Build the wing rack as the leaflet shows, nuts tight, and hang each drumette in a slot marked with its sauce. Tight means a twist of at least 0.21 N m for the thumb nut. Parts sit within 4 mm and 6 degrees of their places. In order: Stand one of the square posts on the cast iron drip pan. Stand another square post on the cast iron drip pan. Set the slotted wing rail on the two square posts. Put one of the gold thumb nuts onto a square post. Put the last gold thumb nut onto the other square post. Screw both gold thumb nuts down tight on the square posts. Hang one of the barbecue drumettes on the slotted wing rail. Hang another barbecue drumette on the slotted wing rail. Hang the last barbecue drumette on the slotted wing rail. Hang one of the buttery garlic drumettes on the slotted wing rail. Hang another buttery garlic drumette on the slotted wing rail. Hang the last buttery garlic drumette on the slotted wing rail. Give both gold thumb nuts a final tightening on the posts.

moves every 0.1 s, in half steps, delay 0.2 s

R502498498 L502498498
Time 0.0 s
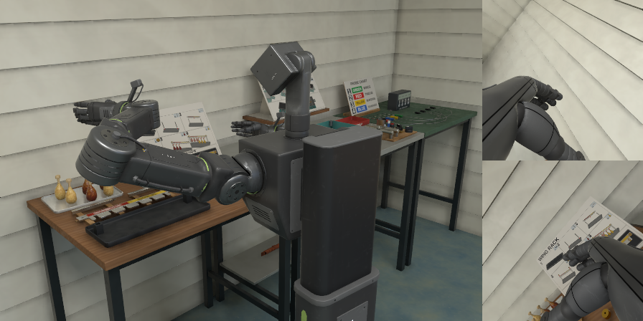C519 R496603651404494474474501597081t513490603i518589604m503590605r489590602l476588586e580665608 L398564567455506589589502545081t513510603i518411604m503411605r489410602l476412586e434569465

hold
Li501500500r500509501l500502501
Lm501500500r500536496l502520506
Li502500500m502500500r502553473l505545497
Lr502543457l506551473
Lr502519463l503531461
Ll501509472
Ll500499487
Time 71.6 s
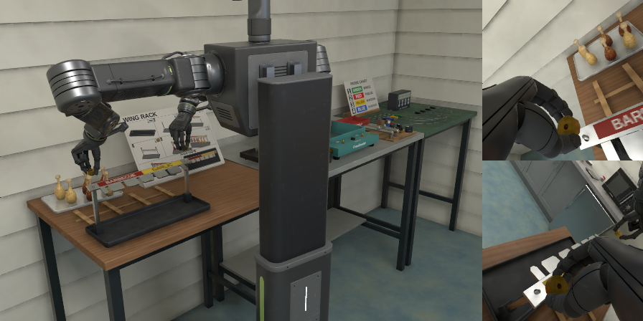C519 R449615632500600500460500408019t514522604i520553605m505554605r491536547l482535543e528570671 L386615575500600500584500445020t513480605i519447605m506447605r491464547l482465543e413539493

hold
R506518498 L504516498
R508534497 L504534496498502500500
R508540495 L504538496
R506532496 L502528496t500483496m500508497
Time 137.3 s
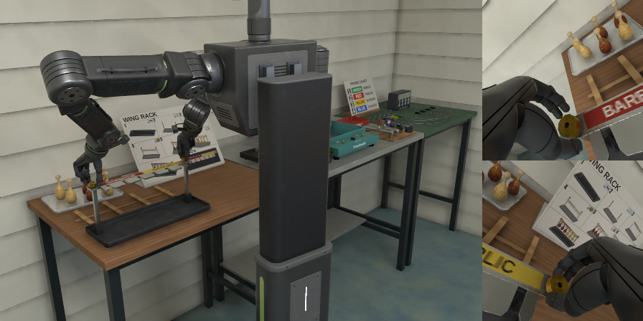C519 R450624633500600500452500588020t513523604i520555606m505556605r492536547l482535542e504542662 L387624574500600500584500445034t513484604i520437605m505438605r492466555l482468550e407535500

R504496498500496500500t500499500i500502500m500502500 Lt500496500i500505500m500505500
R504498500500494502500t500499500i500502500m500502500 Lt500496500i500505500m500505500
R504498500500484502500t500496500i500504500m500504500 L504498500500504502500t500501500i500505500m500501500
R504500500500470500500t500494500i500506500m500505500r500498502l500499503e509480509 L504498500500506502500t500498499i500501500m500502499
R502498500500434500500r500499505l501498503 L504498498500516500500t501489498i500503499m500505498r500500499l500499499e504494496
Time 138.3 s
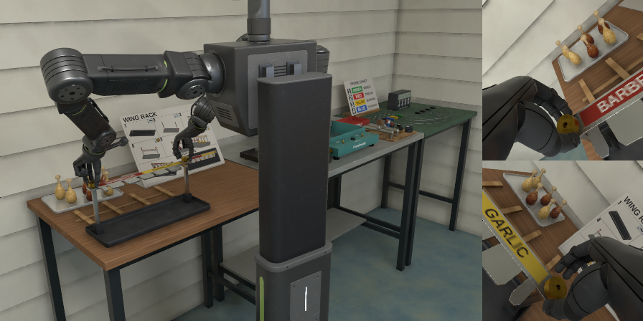C519 R450624633500600501404500528036t513515605i520563605m505563605r492534553l482533548e513533669 L387625574501600498557498418020t513477604i520446605m505445605r492466553l482467548e408531500

R502498500498440500500l501500501 L498496500504558500500r500500498l500500498
R502498500498446500500r500500501l500500502 L498496500502550500500
R504498500500446500500r500500501 L502496502502552500500r500500498l500500498
R504498498500428500500 L506496502500572500500
R502498498500404502500 L508496503500600500500
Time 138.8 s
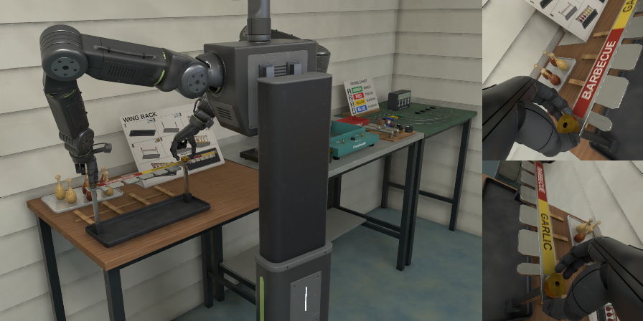C519 R449624633500600500403500475036t513515605i520563605m505563605r492534555l482533550e515526668 L386624574500600500510500401020t513477604i520446605m506445605r492466550l482467545e402518513

R502496498498382502500e462492469 L508498501498620498500r500499498l500499499
R504498498498374500500e467526482 L508498499498630498500
R510500503502402496500e480536495 L506498496498632498500
R510502505502446496500e490528499 L506496496498632500500
L506496496498600500500
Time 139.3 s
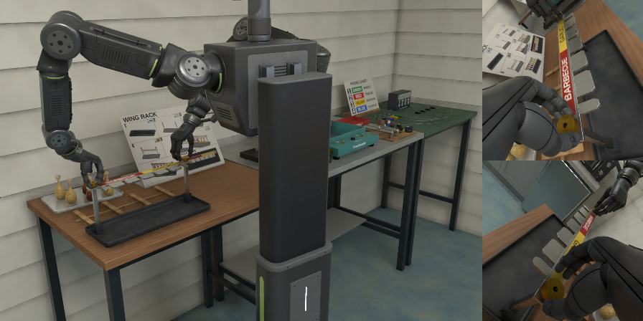C519 R449624632499600499448499415036t513515605i520563605m505564605r492534556l482533550e508526663 L387625575500600500436500423019t513478604i520446605m506445605r492465548l482466544e396515540

L504496498498554500500
hold
L502496496500504500500
Lt501483495i498507498m499509497r500499499l500499499
Lt500485496i499506498
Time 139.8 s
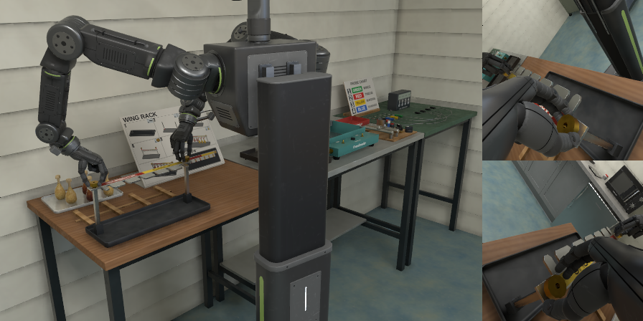C519 R450624632500600500461500408036t513515605i520563605m505564605r492534556l482533550e508527663 L387624574500600500405500468019t513478604i520446605m506445605r492465548l482466544e395517549

Lm499509497
hold
R504500500 L504494502r499499500
hold
R504500500
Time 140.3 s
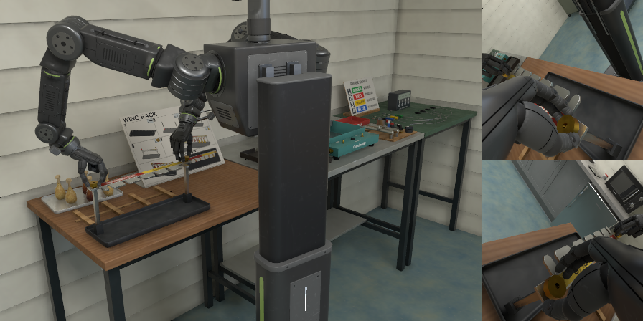C519 R450624632500600500460500408036t513515605i520563605m505564605r492534556l482533550e508527663 L387624574500600500405500468020t513478605i520446605m505445606r491464547l482465543e395517549

Lt501483495i498507498
Lt501481494i498508498m499510496
Lt502479493i498509497m499511495
Rt500504500i500496500m500496500 Lt501486496i499506498m500508497
R506500498t500506500i500495500m500495500 Lt500497499i500501499m501502499
Ri500495500m500495500 Lt500501500i500499500m501499500
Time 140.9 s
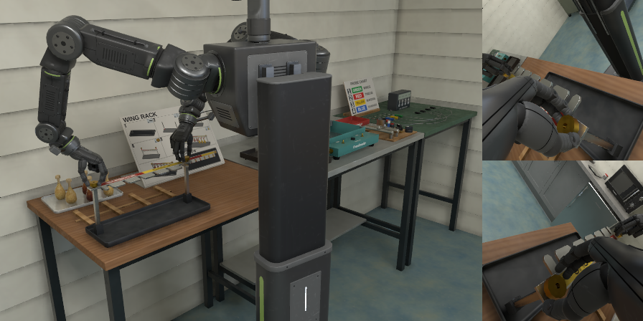C519 R450624633500600500460500408034t513515605i520562605m505563605r492534556l482533550e508527664 L387624575500600500405500468020t513478604i519446605m505445606r491464547l482465543e395516550

Rt500505500i500495500m500495500e506510506 L504496498500498500500t500501500i500499500m500498500
R504498500500502502500t500505500i500495500m500495500 L504496498500496500500t500501500i500498500m500498500
Rt500505500i500495500m500495500 L504498498500494500500t500502500i500497500m500497500
R502500500500504500500t500503499i500499499m500498499e504508504 L502498500500492502500t500506500i500493500m500493500r500500501l500500501
R502500500500504500500t501513496i499495498m500494497r500500498l501500499e504506504 L502498500500482502500r500502505l501502502
